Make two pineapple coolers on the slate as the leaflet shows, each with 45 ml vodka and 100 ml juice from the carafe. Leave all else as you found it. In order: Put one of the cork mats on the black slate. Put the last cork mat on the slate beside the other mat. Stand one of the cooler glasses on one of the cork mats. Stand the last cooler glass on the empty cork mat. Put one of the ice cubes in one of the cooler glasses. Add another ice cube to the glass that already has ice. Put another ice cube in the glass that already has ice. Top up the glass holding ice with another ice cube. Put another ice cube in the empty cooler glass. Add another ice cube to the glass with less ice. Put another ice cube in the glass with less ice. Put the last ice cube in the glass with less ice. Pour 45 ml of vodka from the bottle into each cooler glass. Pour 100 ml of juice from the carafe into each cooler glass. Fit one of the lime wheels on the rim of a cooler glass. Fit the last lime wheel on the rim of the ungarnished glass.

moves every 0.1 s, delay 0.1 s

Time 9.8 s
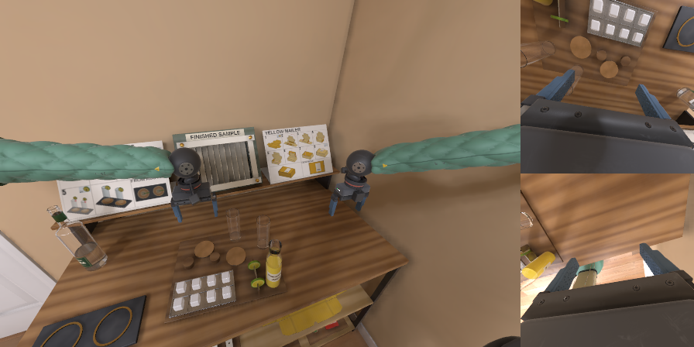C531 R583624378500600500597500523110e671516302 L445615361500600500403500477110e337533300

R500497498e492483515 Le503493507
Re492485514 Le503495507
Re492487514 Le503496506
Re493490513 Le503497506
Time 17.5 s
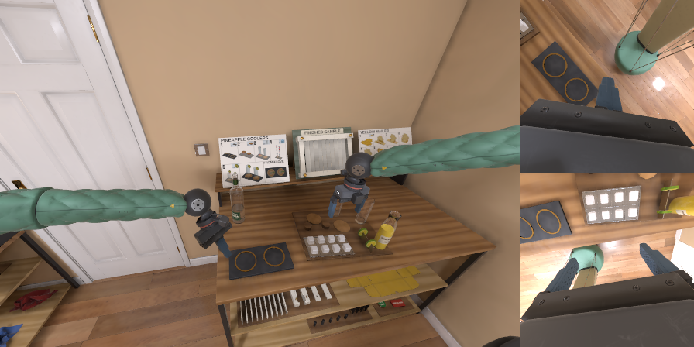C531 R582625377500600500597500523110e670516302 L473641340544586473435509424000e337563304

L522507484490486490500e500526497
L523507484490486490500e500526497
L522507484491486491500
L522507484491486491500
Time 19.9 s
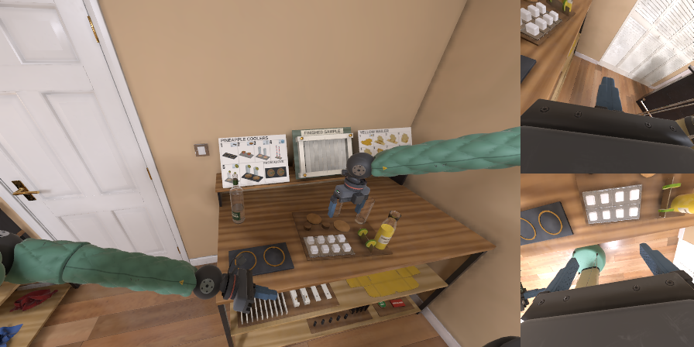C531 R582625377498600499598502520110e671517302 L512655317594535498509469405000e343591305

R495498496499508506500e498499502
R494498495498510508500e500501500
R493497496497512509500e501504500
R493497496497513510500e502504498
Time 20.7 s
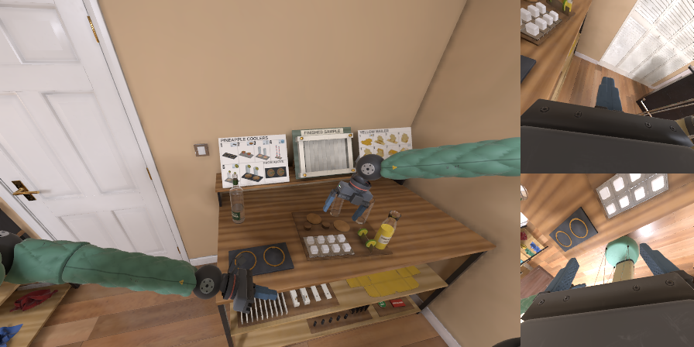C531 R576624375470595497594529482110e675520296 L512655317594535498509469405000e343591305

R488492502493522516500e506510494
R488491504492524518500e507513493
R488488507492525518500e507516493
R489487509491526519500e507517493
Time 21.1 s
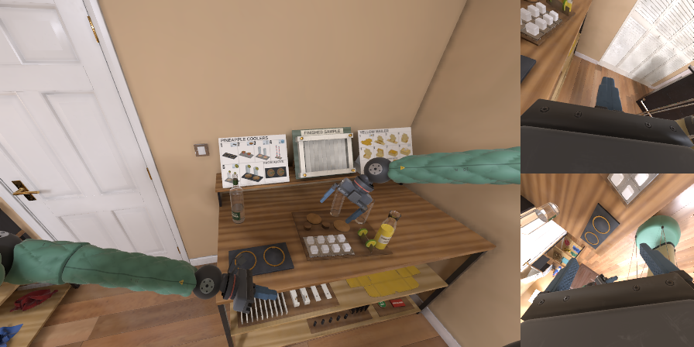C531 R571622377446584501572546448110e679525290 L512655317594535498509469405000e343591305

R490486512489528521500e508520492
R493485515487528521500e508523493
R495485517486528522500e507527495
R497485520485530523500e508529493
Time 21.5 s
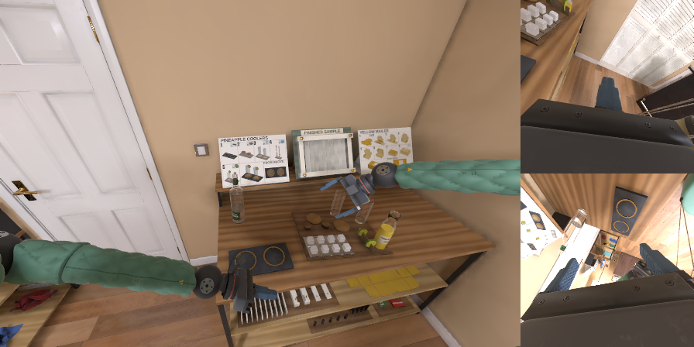C531 R567616385426566515527549417110e682531285 L512655317594535498509469405000e343591305

R500485522484530524500e507531494
R503487525481531525500
R507490526480530526500
R510494527479530526500
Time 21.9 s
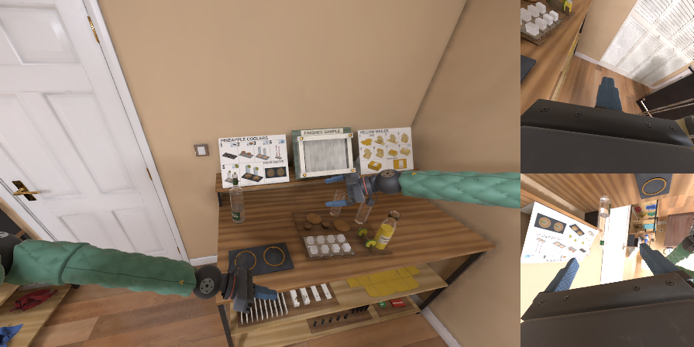C531 R568611396418544537471524407110e685540282 L512655317594535498510469405000e343592305

R512498527477530526500
R514504526476529527500
R515509524475529527500
R515514521474528527500
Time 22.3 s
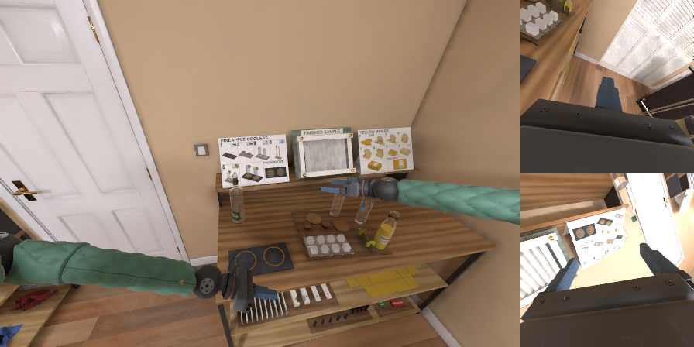C531 R573612409426530560433472431110e686553280 L511655317594535498510469405000e343592305

R514520518473527527500
R513526516472527527500
R511531514472526526500e495533510
R508533511472526525500
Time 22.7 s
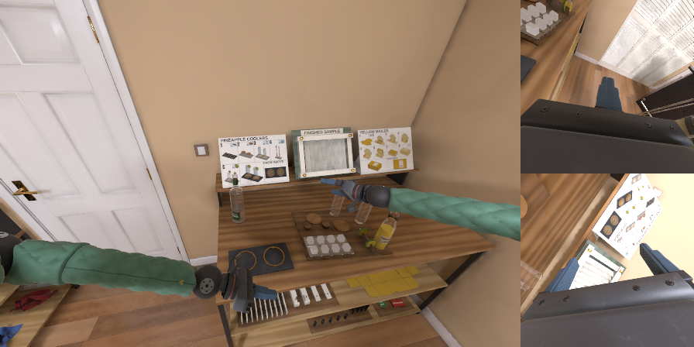C531 R579622420441531575437425482110e686567282 L511655317594535498510469405000e343591305

R506534509471525524500
R504537506471524523500e491526516
R503534504473524520500e490522518
R503533503473525519500e490519519
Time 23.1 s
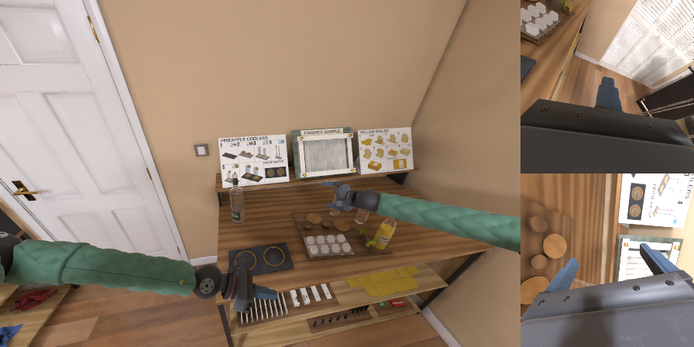C531 R582639424456547577472412537110e683578287 L512655317594535498509469405000e343592305

R503532501474524517500e490519518
R503528500476524516500e489517519
R503527497477525515500e489515519
R503525496477525513500e489514519
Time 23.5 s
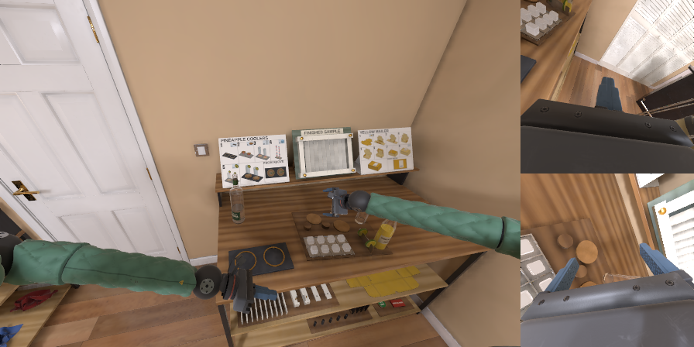C531 R583653425469565569515432571110e680583293 L512655317594535498510469405000e343591305

R501522495479524511500e488511521
R500520493479524510500e488510521
R499518492480523509500e488510520
R499516491482522507500e488508520
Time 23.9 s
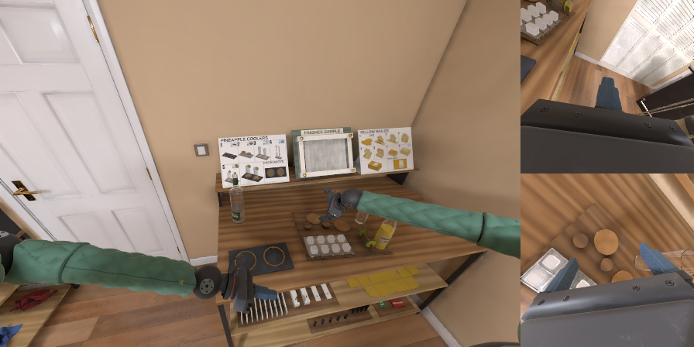C531 R584663423479581554552462577110e676586300 L512655317594535498509469405000e343591305

R498513490483522506500e488506520
R498511489483521505500e488507519
R498509489484520503500e488505519
R497507489486519502500e488504519
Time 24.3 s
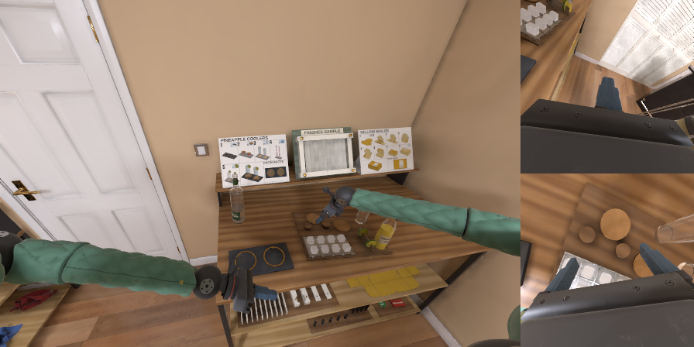C531 R584670419487592537578487561110e673587306 L512655317594535498509469405000e343591305

R497505490487518501500e488503519
R497503490488516501500e489503517
R497501490489515500500e490501516
R498500490490514499500e490502515
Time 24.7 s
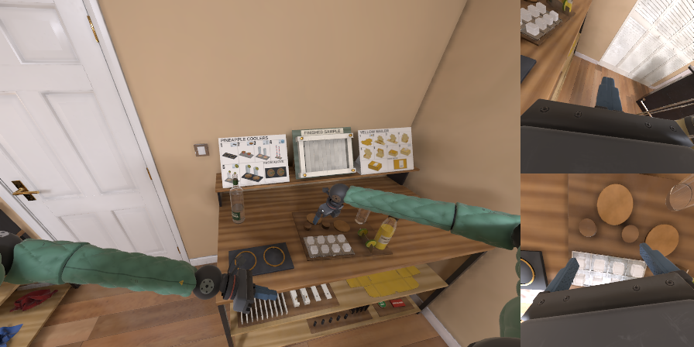C531 R583673415492597522592498540110e670587311 L512655317594535498509469405000e343591305

R498499491491513499500e490501515
R498499491491512499500e490502514
R498498493492510499500e491502513
R498497493494509499500e491503512
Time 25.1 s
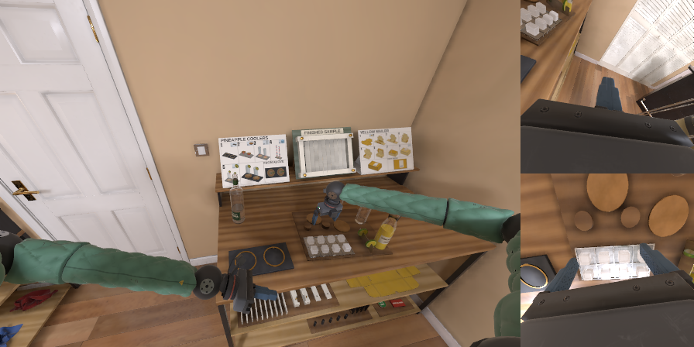C531 R582673411497600509598501522110e667586316 L512655317594535498509469405000e343591305

R498497494495508498500e492502511
R499498495496506498500e492501511
R499497496497504499500
R499497496498503499500
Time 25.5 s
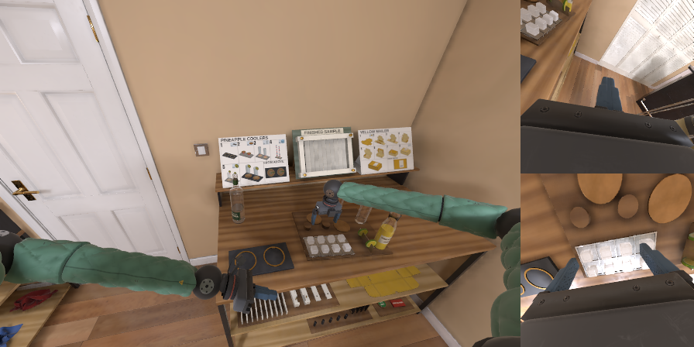C531 R582673410499600502599500511110e666585318 L512655317594535498509469405000e343591305

R499498497498502499500
R499498498499501500500
hold
hold
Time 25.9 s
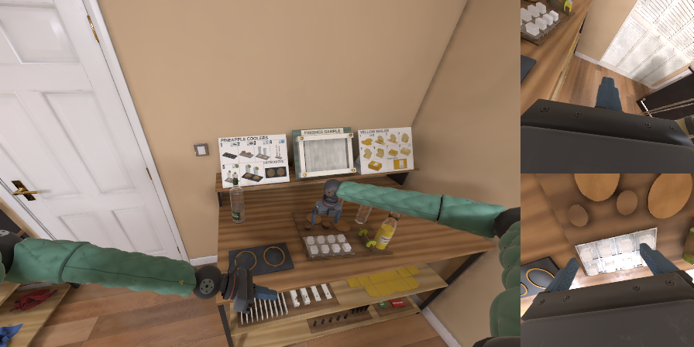C531 R582672409500600500600500508110e665585319 L512655317594535498509469405000e343590305

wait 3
R499499500
hold
hold
R499498499500500500492
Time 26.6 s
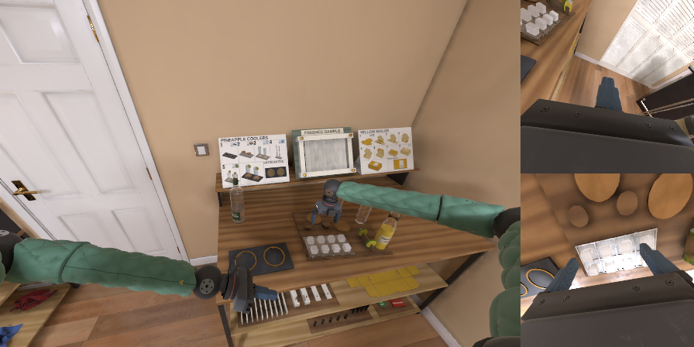C531 R581673409500600500600500508110e665585319 L512655317594535498509469405000e343591305

R499500504
R499504511
R499510523
R499514534
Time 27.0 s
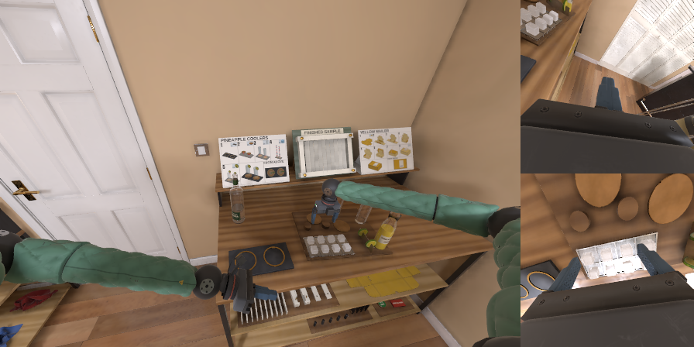C531 R581675413500600500600500508102e664586321 L512655317594535498509469405000e343591305

R499516540e472514529
R499518543
R499517541
R499514536
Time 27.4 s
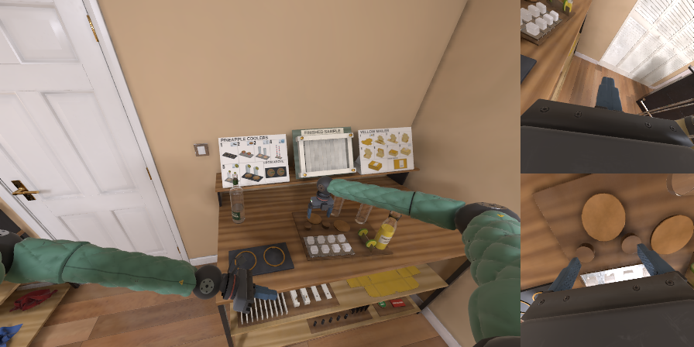C531 R581683431500600499600501508102e654591330 L512655317594535498510469405000e343590305

R500509526
R500504515
R499501506
R499499502
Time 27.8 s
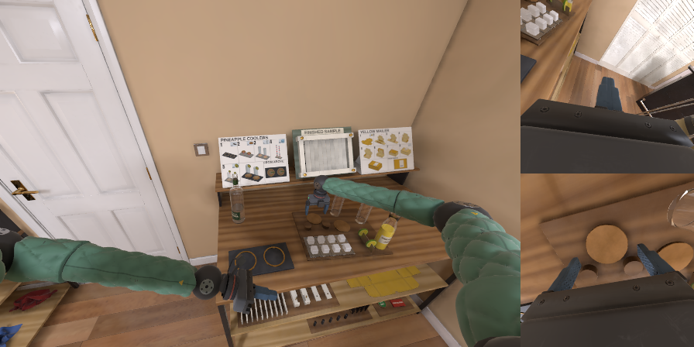C531 R581687441500600499600501508102e646595337 L512655316594535498509469405000e344590305

R500498500
hold
hold
R499508498501501499500
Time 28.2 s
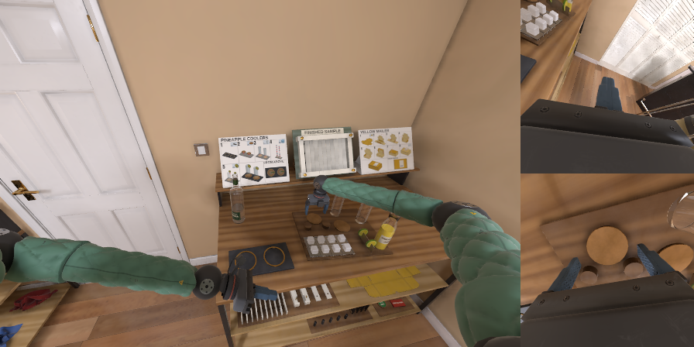C531 R582688442500600500600500508102e646596337 L512654317594535498509469405000e344590305

R499518497
R499522497e487511507
R500520497
R500510498
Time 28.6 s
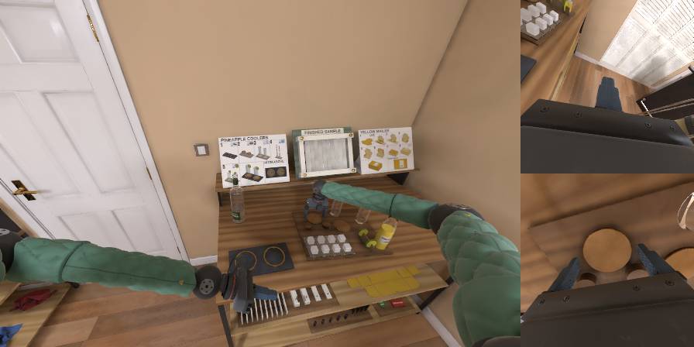C531 R581696441501600500600499507102e644598338 L512655317594535498509469405000e344590305

R499502498500500500476
R499498499
R499499499
hold
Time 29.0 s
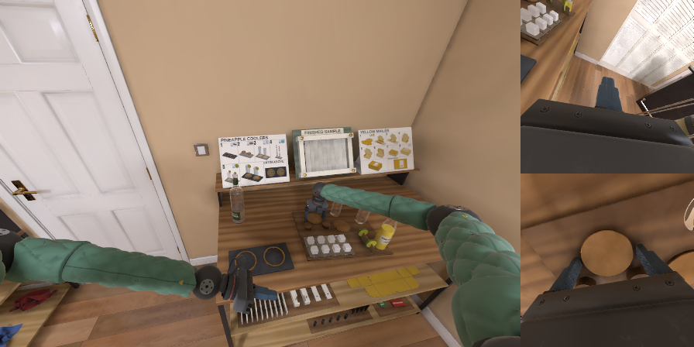C531 R581698441500600500600500507089e643600338 L512655316594535498509469405000e344590305

hold
hold
hold
R499491499
R498483498
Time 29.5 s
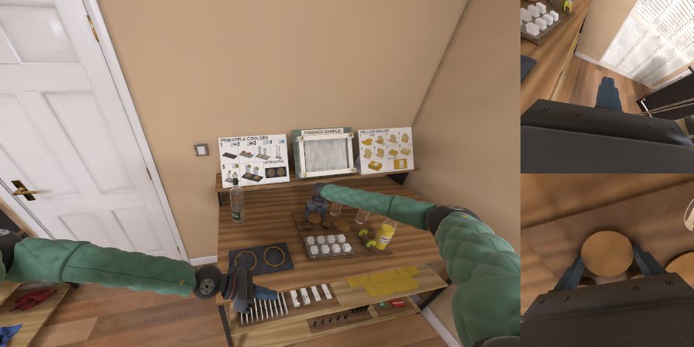C531 R581698441500600500600500508088e643600338 L512655317594535498509469405000e344590305

R490473492
R479470485
R466477476
R458489470e492503506
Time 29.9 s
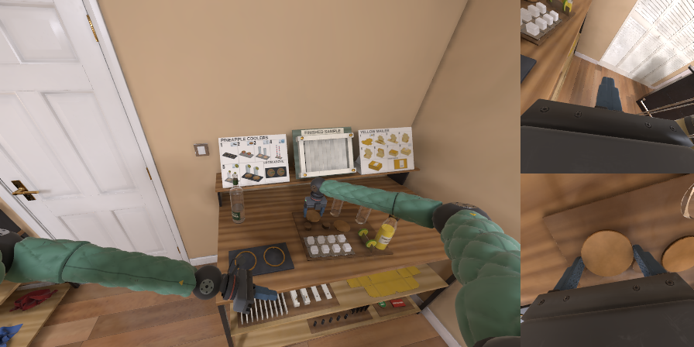C531 R575688437501600501600499507088e646596337 L512655316594535498509469405000e343590305

R455497469e489505508
R454499469e487507509
R455501469e485511509
R454501468e484512509
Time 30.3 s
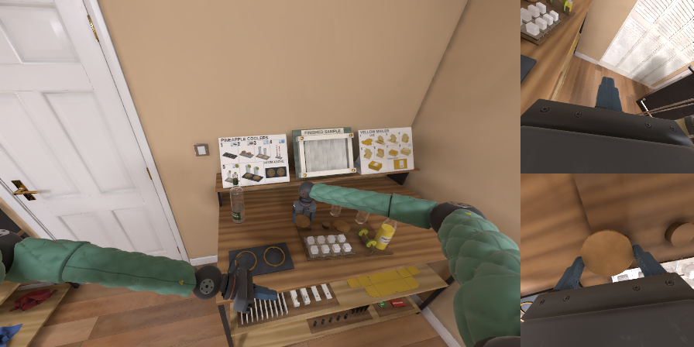C531 R556687424501600500600499507088e645597338 L512655317594535498509469405000e344590305

R455501468e483511510
R455501467e480511512
R454501467
R454500469
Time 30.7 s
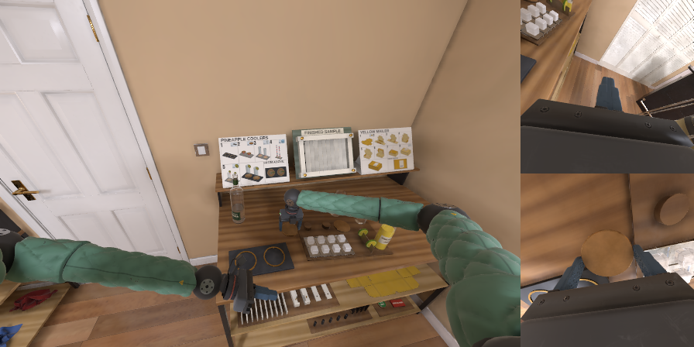C531 R537688410501600500600499507088e639601341 L512655317594535498509469405000e344590305

R453500468
R454500468e473513514
R455499469e472512514
R455498470e470514513
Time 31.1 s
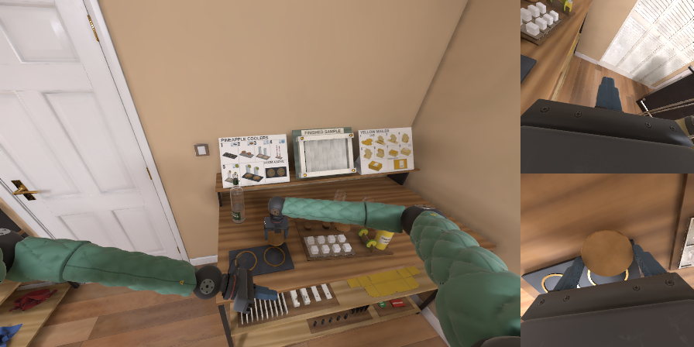C531 R517689397501600500600499507088e631606346 L512655317594535498509469405000e344590306

R455498469e469514513
R454498469
R454497468
R457498470
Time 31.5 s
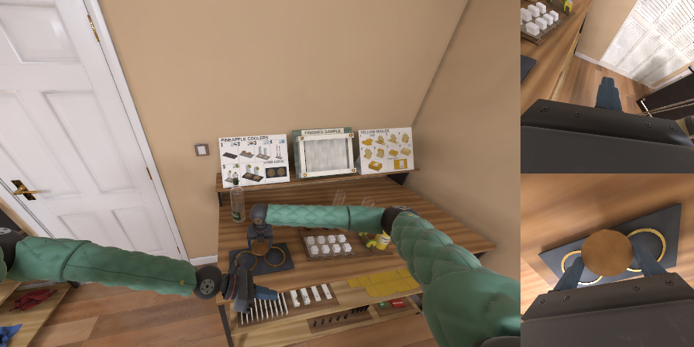C531 R497688384501600500600499507088e619611351 L512655317594535498509469405000e345590306

R463502474e467513509 L502498497
R473506481e474511506
R485509489e483510502
R495511496e492508500
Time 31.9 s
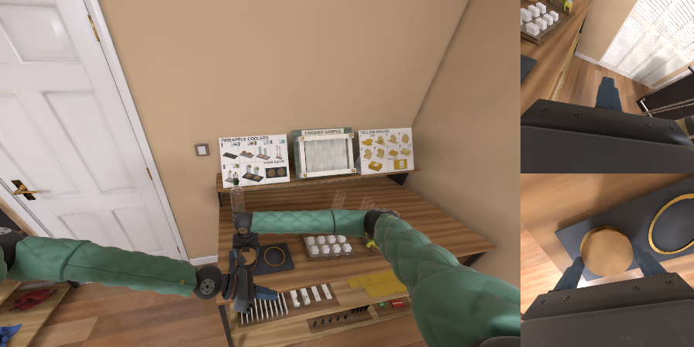C531 R483691374501600500600499507088e607617354 L513655317594534498509469405000e345590306

R499507499500500501500
R501502499
hold
hold
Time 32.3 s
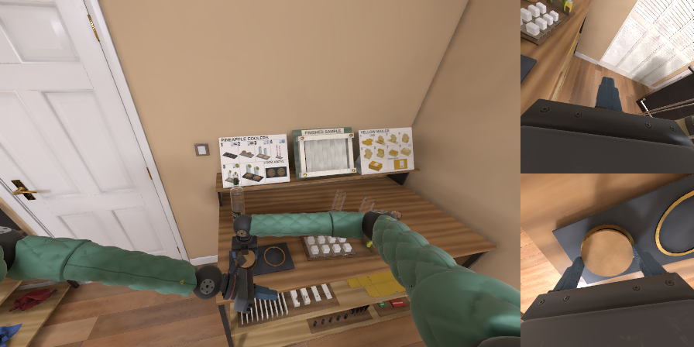C531 R482693374500600500600500507088e605619354 L512655317594535498509469405000e345589306

hold
hold
hold
R501499500
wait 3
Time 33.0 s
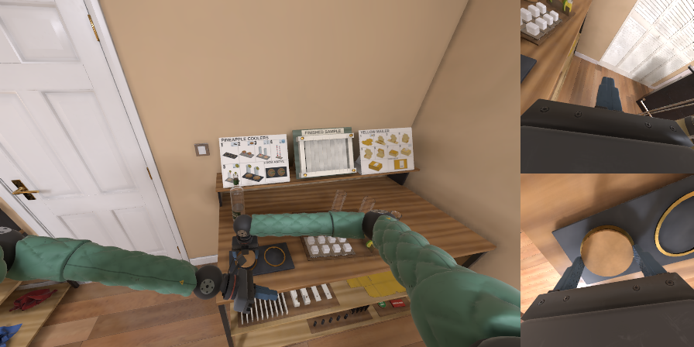C531 R483693374500600500600500507088e606619354 L512655317594535498509469405000e345589306

R500503498
R501507497
R501508498
R500506499
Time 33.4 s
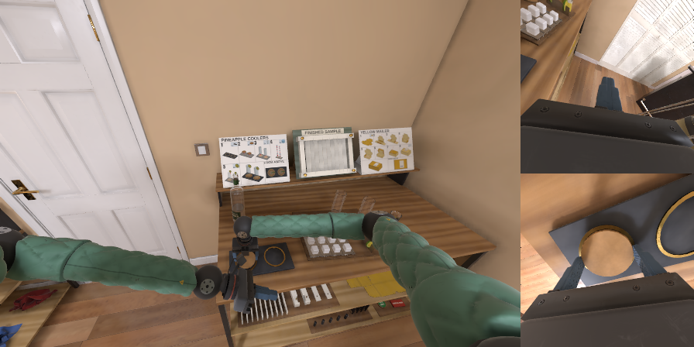C531 R483696374500600500600500507088e606620353 L512655317594534498509469405000e345589306

R500503498
R500500498500500500512
hold
R500499499
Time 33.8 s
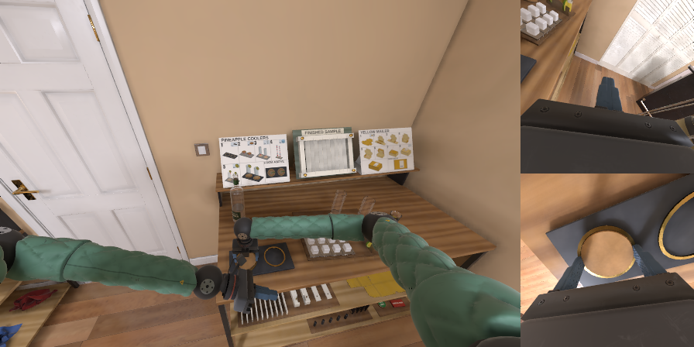C531 R483697373500600500600500507098e605621353 L512655317594535498509469405000e345589306

hold
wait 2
R501491499
R504484500 L503498497
R518483507
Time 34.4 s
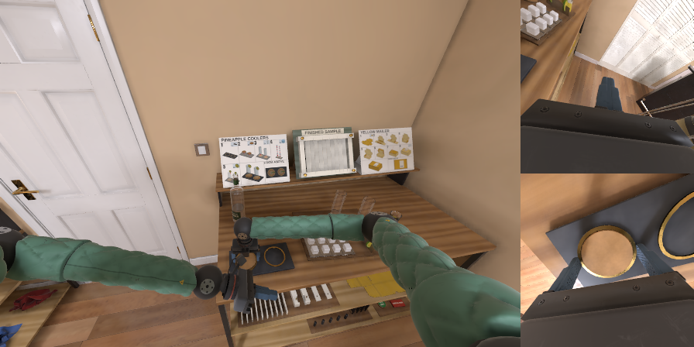C531 R483696373500600500600500507100e606620353 L512655317594534498509469405000e345589306

R535486513500500500503e527485495
R546490517e534482492
R551493519e536484488
R553495520e536485486
